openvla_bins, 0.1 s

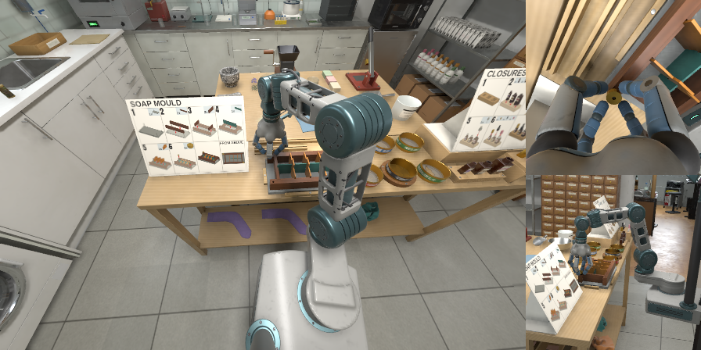R 29 -99 723, 0 60 80, -8 80 -60, 32, tips 0 -26 157, 26 0 158, 0 26 157, -26 0 157. Base. Camera 605, 0 -60 -80

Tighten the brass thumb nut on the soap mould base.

128 128 128 128 128 128 37 128 128 128 128 128 128 128 128 128 128 128 128 128 128 128
